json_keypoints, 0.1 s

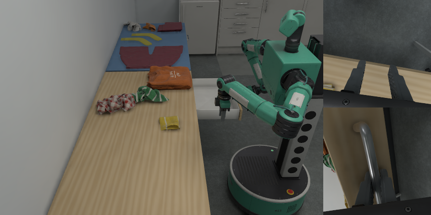R 215 -351 697, 91 -1 -41, -41 0 -91, 12. L 461 283 985, 1 -1 -100, -1 100 -1, 38. Base. Camera 733 1521 1896, 3 -82 -57, -100 -2 -3
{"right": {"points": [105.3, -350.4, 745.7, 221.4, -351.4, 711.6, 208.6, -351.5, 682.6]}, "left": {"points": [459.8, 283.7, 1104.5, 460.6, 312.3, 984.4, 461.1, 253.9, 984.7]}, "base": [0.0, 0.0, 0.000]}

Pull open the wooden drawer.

{"right": {"points": [94.3, -350.5, 747.1, 207.7, -351.5, 706.7, 199.5, -351.5, 688.5]}, "left": {"points": [459.2, 283.9, 1104.8, 460.1, 312.3, 984.6, 460.6, 253.9, 985.0]}, "base": [0.2, 0.0, 0.001]}
